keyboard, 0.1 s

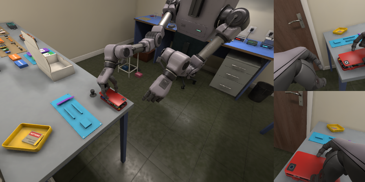R -102 473 495, 32 91 -25, -69 5 -72, 33, tips 14 14 124, 23 78 126, 5 45 63, -12 42 56, -28 40 51. L 84 431 441, -33 93 17, 46 1 89, 12, tips 15 -27 124, 22 -66 125, 5 -43 75, -11 -40 66, -27 -38 59. Base. Camera 521, 5 67 74, 100 -8 0

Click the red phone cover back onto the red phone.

R> d1 f6 s1 x16
